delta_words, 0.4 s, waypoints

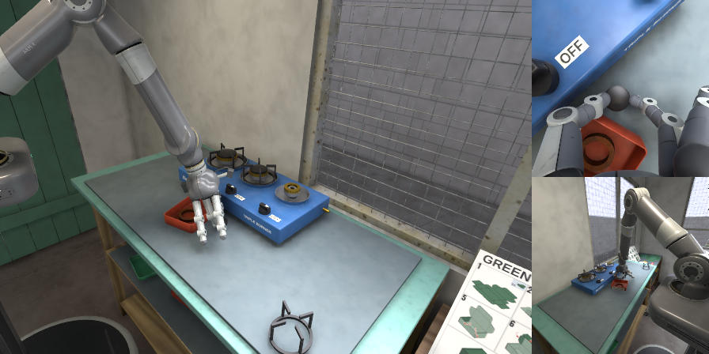R -125 609 829, 34 94 -1, 3 -2 -100, 32, tips 0 -29 175, 30 125 157, 0 26 178, -30 125 157. Base. Camera 1515, 2 48 88, 100 -5 0

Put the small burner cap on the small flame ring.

R down 1 close 10t500506500i500500500m500498500r500500500 B500500500
